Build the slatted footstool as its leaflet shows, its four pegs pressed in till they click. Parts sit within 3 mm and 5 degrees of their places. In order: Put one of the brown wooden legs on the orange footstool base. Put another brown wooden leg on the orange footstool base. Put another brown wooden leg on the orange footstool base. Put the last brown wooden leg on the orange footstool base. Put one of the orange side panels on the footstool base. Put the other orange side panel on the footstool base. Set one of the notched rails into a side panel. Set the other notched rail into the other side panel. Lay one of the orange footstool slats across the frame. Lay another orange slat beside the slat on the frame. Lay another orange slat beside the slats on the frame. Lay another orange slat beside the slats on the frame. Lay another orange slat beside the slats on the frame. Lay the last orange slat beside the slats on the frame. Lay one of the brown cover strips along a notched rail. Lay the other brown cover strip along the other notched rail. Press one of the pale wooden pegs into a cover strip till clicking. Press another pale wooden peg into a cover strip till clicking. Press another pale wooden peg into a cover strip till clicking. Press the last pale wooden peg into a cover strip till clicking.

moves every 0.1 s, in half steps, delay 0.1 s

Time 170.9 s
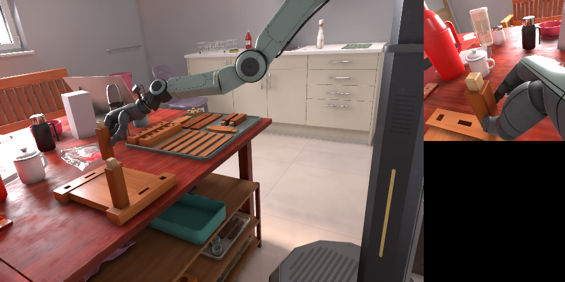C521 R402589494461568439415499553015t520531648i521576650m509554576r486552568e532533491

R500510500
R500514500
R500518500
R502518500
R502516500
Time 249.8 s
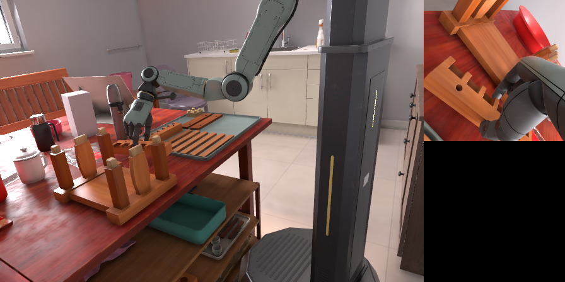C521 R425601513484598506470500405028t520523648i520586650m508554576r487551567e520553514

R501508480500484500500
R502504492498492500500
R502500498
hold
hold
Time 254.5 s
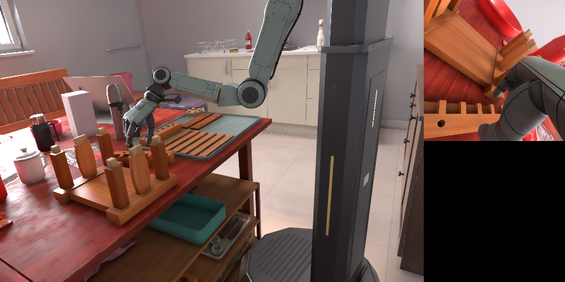C521 R425598508482598503432489428037t520517649i520594650m508552589r487549580e534559508

R502492500494534502500
R500492500494534502500
R500492500494536502500
R500492500494536502500
R500492500494536502500
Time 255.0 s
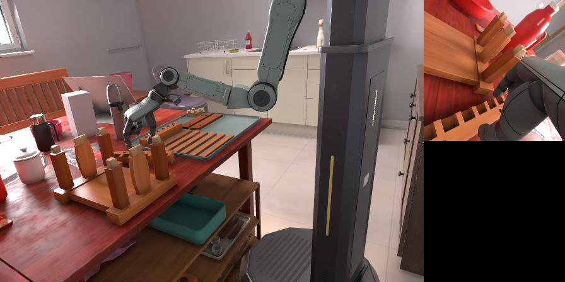C521 R426596508481598503412484456037t520517649i520594650m508552589r487549580e542562504

R500492500492536500500
R500492500492534502500
R500492500494534502500
R500492498494536500500
R500492498494536500500
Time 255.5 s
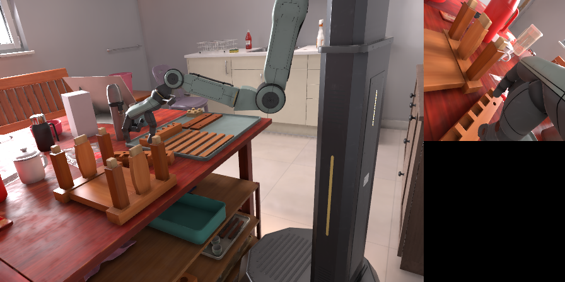C521 R425593508481598502402481490037t520517649i520594650m508552589r487549580e548563501

R500492500494536502500
R500492500494536502500
R500492500494534500500
R500490500494534500500
R500490500494536502500
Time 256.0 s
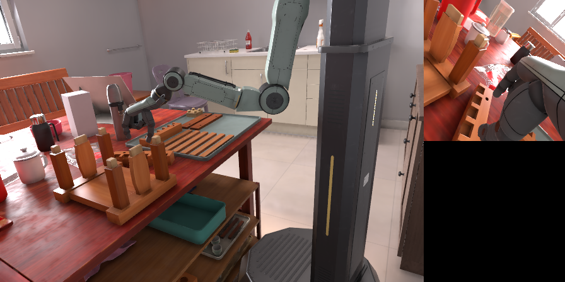C521 R426591508481598502405481525037t520517649i520594650m508552589r487549580e549563499

R500492500494536502500
R498492500494536500500
R498490500494536500500
R500490500494534500500
R500492500494534500500
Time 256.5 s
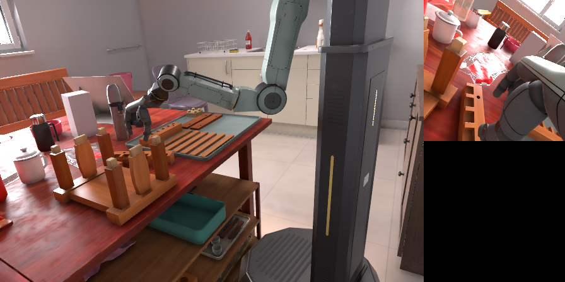C521 R425588508481598503420482557037t520517649i520594650m508552589r487549580e545563497

R500492500494536500500
R500492500494536500500
R500492500494536500500
R500492498492534500500
R498490500492534500500
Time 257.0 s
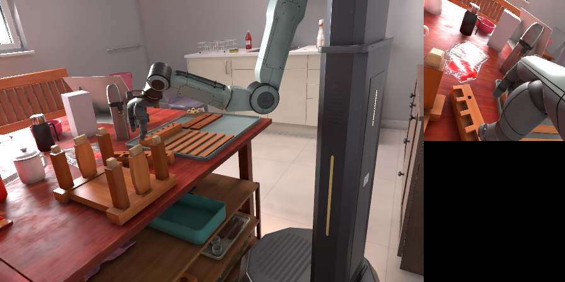C521 R426586508481598503445486582037t520517649i520594650m508552589r487549580e538561495

R500492500494536500500
R500490498494536500500
R500490500494534500500
R500492502494534500500
R500492500494536500500
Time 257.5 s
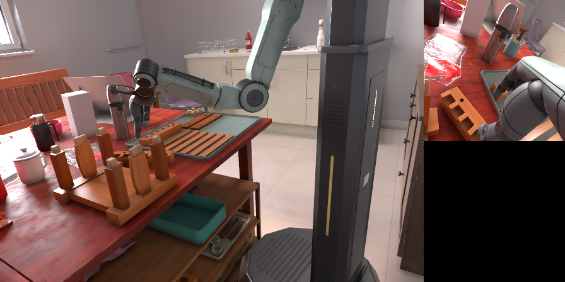C521 R425583508480598503479493597037t520517649i520594650m508552589r487549580e526557491

R500492500494536500500
R498494500494534500500
R498510500494530500500
R500530500494524498500
R500560500496514498500
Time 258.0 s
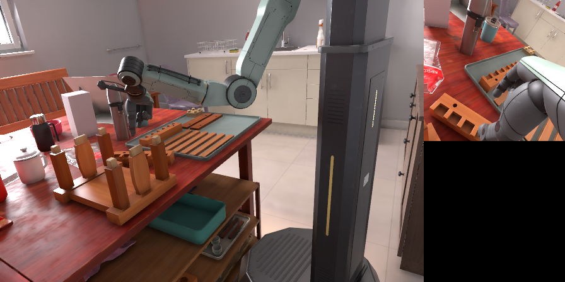C521 R425583508480598503509498600037t520517649i520594650m508552589r487549580e519553490

R500578500498508498500
R500570502500504498500
R500548500500500498500
R500524500
R502506500
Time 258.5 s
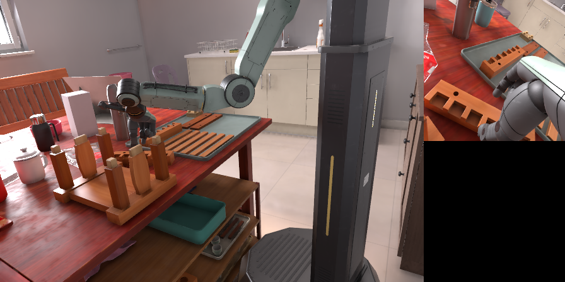C521 R425600508483598503517500599037t520517649i520594650m508552589r487549580e518553490

hold
hold
R498514502
R498528502
R498528502
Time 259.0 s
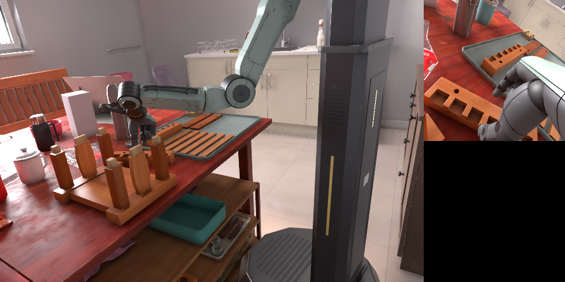C521 R425602508483599503517500599037t520517649i520594650m508552589r487549580e518553490

R500522502
R500516500
R500510500
R500504500
hold
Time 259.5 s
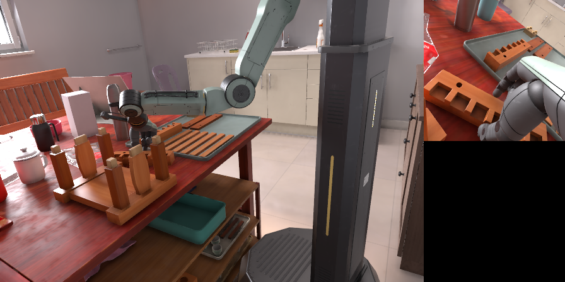C521 R425608508483599503517500599037t520517649i520594650m508552589r487549580e518553490

Rt500502500i500499500
Rt500505500i500495500
Rt500508500i500492500
Rt500510500i500495500
Rt500503500i500495500
Rt500502499
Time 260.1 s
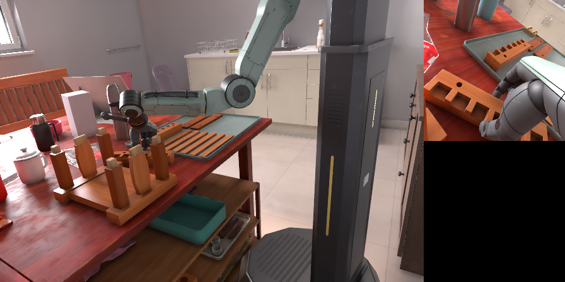C521 R425608508483598503517500599029t520523649i520589650m508552589r487549580e518553490

Rt501511498i502486498m500500497r500500497
Rt502520496i503479495m500500496r500500496
Rt502522496i503478495m500500496
R500500500t502524495i503477494m500500496r500500497
Rm500500496r500500497
Rm500500496r500500497
Rm500500496r500501497
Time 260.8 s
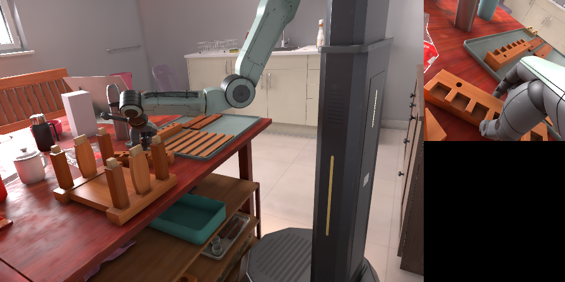C521 R425608508483598503517500599027t520524649i520587650m508553583r487549574e518553490

R500498500m500500496r500501497
R500490500
R500480500m500501497r500501497
R500466500
R502452500
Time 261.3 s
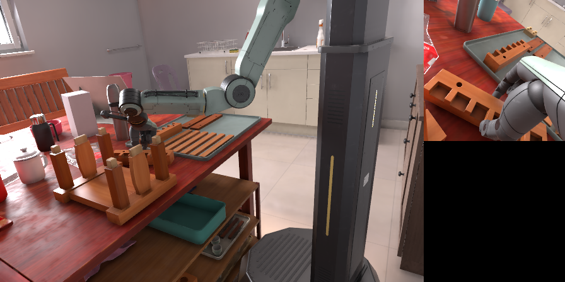C521 R425607508483599503517500599027t520524649i520587650m508553577r487550570e518553490

R502440500500498502500r500501499
R500430500502496504500
R502416498502494508500
R502404498504492510500
R502402498504490510500
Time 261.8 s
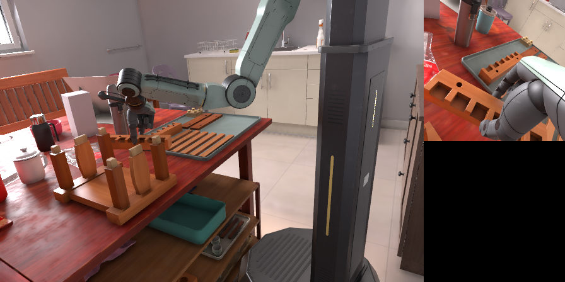C521 R425589508479598503514500599027t520524649i520587650m508554576r487551568e519553490

R498404496504488510500
R490418488502484508500
R481432481502480504500
R471448473502474500500
R463460465502468498500
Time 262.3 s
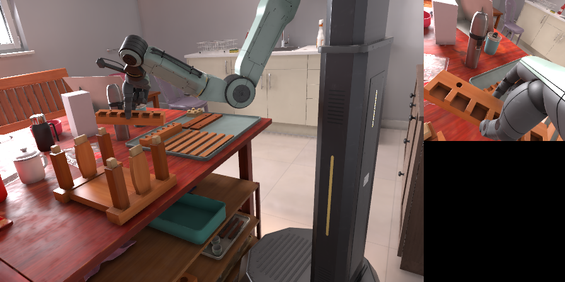C521 R423565506471596503499497600027t520524649i520587650m508554576r487551568e518552489

R461470461502466496500
R459474461502466496500
R459478461500466496500
R459482461500466496500
R459488461500466496500
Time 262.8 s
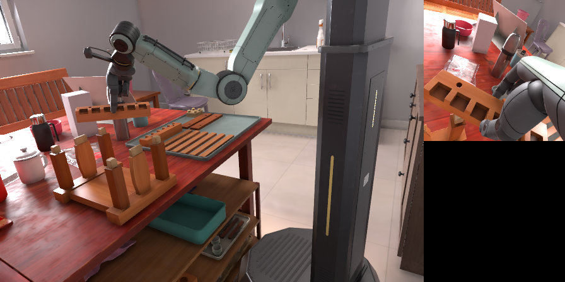C521 R411556494476597495465496593027t520524649i520587650m508554576r487551568e509547486

R459494461500464498500
R461498461500464498500
R459504461500466498500
R459510461500466496500
R459512461500466496500
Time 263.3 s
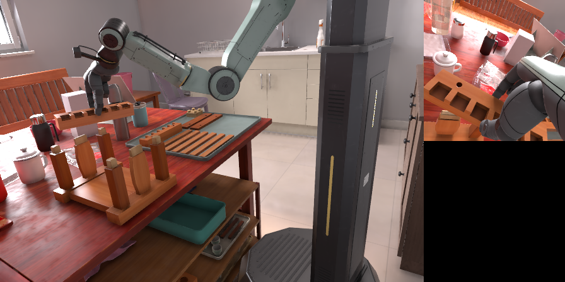C521 R400556483482598490438497578027t520524649i520587650m508554576r487551568e505544485

R459516461500466498500
R463518463500468498500
R473514473500476498500
R481508483500484500500
R492502492
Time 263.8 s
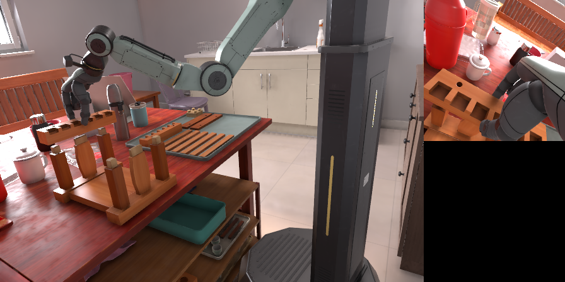C521 R390561473490599487418500557027t520524649i520587650m508554576r487551568e500540484

R500500498
hold
hold
R500502500500500500500
R500508500502498498500
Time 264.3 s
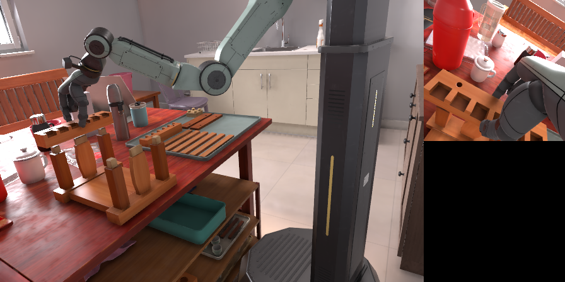C521 R389561472490599486416499554027t520524649i520587650m508554576r487551568e500539484

R502510500
R502508500
R502510500
R500510500
R500516500
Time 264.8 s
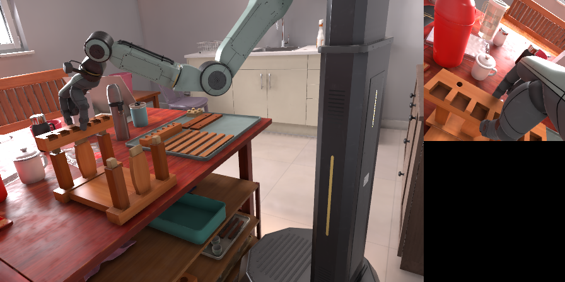C521 R389565472491599487415500553027t520524649i520587650m508554576r487551568e500540484

R500520500
R502516500
R502508500
hold
hold
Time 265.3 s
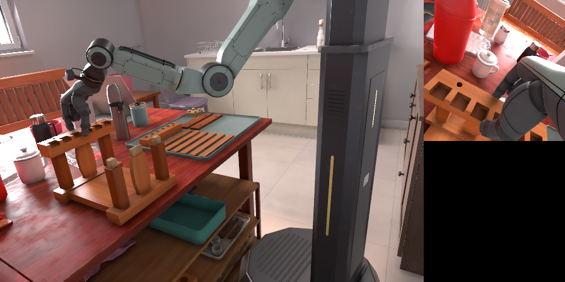C521 R389569472491599487415500553027t520524649i520587650m508554576r487551568e501541484

R500500500t501518497i502483497
Rt500506499i500494499
Rt500499500i500501500
hold
Rt500499500
Ri501500500
Rt500497500i500502500
Rt500494500i500506500m500499504r500499503
Rt500495500m500499508r500499506
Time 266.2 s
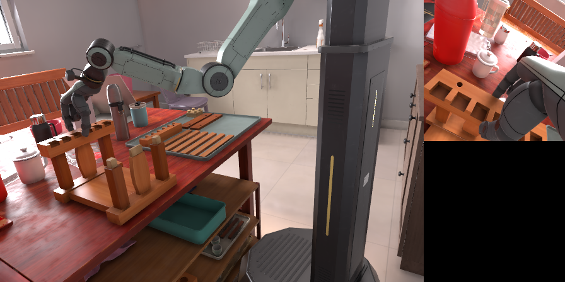C521 R389569472491599487415500553033t519520649i520590650m508554576r487551568e501541484

Rt500498500i500503500m500498509r500499506
Rm500500507r500499507
Rt500501500m500500505r500499506
Rm500501504r500499504
Rr500499502
